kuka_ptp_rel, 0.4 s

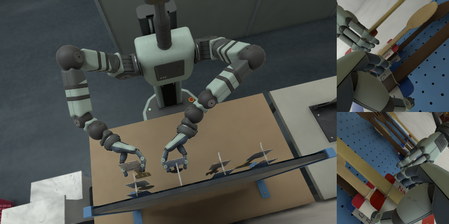R joints 163 27 -14 111 -52 3 -135, 579 -227 313, 99 3 -13, -4 100 -1, 45, tips 12 9 104, 18 70 105, 3 63 104, -10 66 102. L joints 130 18 64 101 10 27 -131, 602 -79 315, 99 -6 -14, 6 100 -1, 44, tips 14 -11 104, 18 -70 105, 4 -64 104, -11 -67 102. Torso joints 620. Base. Camera 722 -81 1044, -42 3 -91, 22 97 -7

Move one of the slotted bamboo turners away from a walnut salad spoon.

R: GRIP(29.6)
L: PTP_REL {A1 -0.77, A2 -0.46, A3 -0.62, A4 -1.91, A5 -1.16, A6 -1.05, A7 -0.87}
L: GRIP(28.6)
